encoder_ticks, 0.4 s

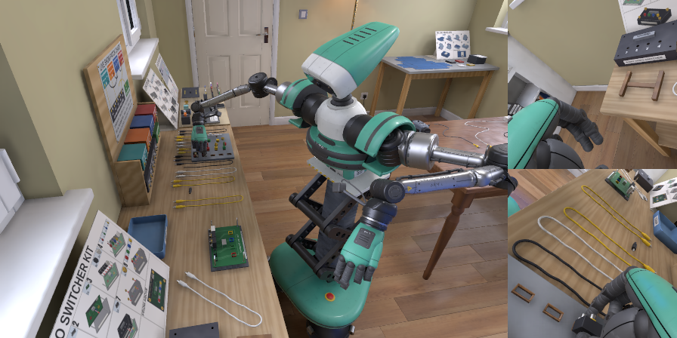R joints 72 92 -84 70 138 -74 -106, 379 -559 34, 0 0 -100, 35 94 0, 7, tips 15 31 124, 16 62 125, 6 43 72, -10 40 63, -21 39 57. L joints 68 112 -54 131 72 -61 54, 421 430 202, 1 0 -100, -92 -39 -1, 22, tips 15 -28 124, 24 -65 125, 7 -65 125, -10 -40 66, -21 -39 59. Torso joints 190. Base. Camera 855 728 805, -43 -72 -54, -86 51 1
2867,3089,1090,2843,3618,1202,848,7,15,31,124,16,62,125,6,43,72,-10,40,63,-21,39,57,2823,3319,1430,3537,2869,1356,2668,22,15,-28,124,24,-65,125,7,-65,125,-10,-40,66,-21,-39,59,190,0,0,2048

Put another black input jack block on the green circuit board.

2878,3104,1109,2859,3602,1183,871,0,16,45,120,17,49,121,6,44,68,-10,40,59,-21,39,55,2823,3320,1429,3537,2869,1357,2667,22,15,-28,124,24,-65,125,7,-65,125,-10,-40,66,-21,-39,59,190,0,0,2048
